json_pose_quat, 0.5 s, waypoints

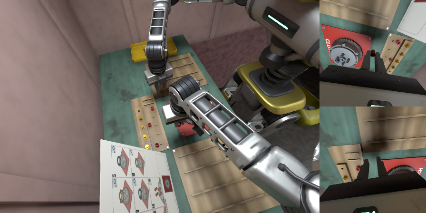R 431 -127 69, -1 0 -100, -99 -15 1, 23. L 415 83 110, 1 -10 -99, 100 0 1, 14. Base. Camera 505 312 599, -7 -54 -84, -96 26 -9
{"right": {"position": [0.431, -0.127, 0.069], "rotation": [0.005, 0.758, -0.652, -0.004], "gripper": 0.023}, "left": {"position": [0.415, 0.083, 0.110], "rotation": [0.040, 0.705, 0.707, -0.033], "gripper": 0.014}, "base": [0.000, 0.000, 0.000]}

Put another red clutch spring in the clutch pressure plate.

{"right": {"position": [0.493, -0.073, 0.046], "rotation": [0.002, 0.709, -0.705, 0.000]}, "left": {"position": [0.318, 0.037, 0.117], "rotation": [0.071, 0.702, 0.705, -0.072], "gripper": 0.007}}
